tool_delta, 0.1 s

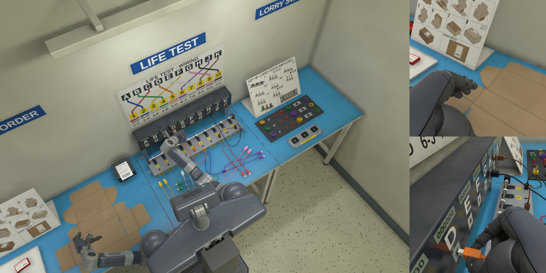R -256 1677 1110, -32 76 57, 87 -1 50, 1, tips 15 34 124, 16 57 125, 7 45 63, -10 42 56, -22 41 51. L -696 1675 464, 10 77 63, 99 0 -15, 96, tips 15 12 123, 21 -106 124, 4 -106 125, -13 -107 122, -28 -104 102. Base. Camera 1855, -4 84 54, 100 5 0

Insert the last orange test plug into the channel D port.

R503498503499500500499t502516495i503485494m500500500r500500500l500500500 L500500500 B500500500
